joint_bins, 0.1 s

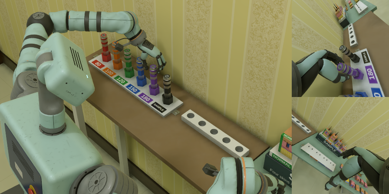R joints 129 134 -83 118 139 -107 47, 316 -470 329, 0 0 -100, 100 0 0, 81, tips 13 -10 103, 18 89 104, 3 90 105. L joints 78 82 -68 98 125 -59 -6, 538 269 126, 0 1 -100, -62 78 1, 32, tips 13 -17 105, 20 -62 106, 5 -61 105. Torso joints 225. Base. Camera -212 -875 1237, 39 63 -67, 82 -57 -5

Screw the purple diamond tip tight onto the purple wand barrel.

128 128 128 128 128 128 128 255 128 128 128 128 128 128 128 128 128 135 131 119 142 90 128 193 103 128 128 128 128 128 128 128 128 128 128 128 128 128
